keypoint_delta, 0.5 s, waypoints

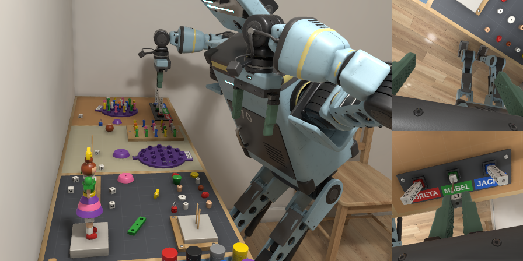R -130 448 1748, 1 100 1, -22 -1 97, 13. L 153 296 876, 0 100 0, -50 0 86, 110. Base. Camera 576, 3 35 94, 100 -8 0

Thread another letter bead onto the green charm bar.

R501508494497499503500500492 L500500500 B500500500
